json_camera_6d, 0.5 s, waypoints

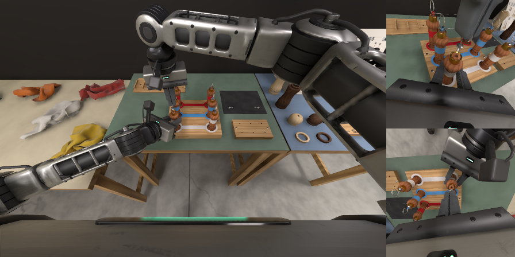R -72 -92 437, 3 57 82, -98 16 -7, 1. L -72 -38 516, 44 -36 82, 87 41 -29, 27. Base. Head 0 55. Camera 490, 0 -57 -82
{"right": {"position": [-0.072, -0.092, 0.437], "rotation": [0.171, 0.807, -0.565, -0.985, 0.160, -0.070], "gripper": 0.001}, "left": {"position": [-0.072, -0.038, 0.516], "rotation": [0.233, -0.841, -0.489, 0.865, 0.409, -0.290], "gripper": 0.027}, "base": [0.000, 0.000, 0.000], "head": [0.000, 0.959]}

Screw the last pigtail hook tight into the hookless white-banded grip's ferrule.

{"right": {"position": [-0.072, -0.081, 0.452], "rotation": [0.170, 0.807, -0.565, -0.985, 0.159, -0.070], "gripper": 0.000}, "left": {"position": [-0.072, -0.037, 0.516], "rotation": [0.233, -0.841, -0.489, 0.865, 0.409, -0.290], "gripper": 0.000}, "base": [0.000, 0.000, 0.000], "head": [0.000, 0.958]}
